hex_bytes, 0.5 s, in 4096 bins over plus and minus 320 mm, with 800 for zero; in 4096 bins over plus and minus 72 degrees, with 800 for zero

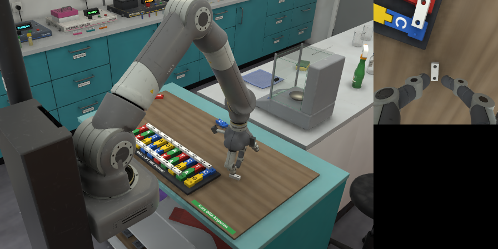R 182 881 1123, 1 100 3, 52 -3 85, 19, tips 0 -22 176, 30 124 157, 0 20 178, -30 124 157. Base. Camera 945, 0 53 85, 100 0 0

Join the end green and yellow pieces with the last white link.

8007FE836800800800DF2800800800800800800800800800800800800800800800
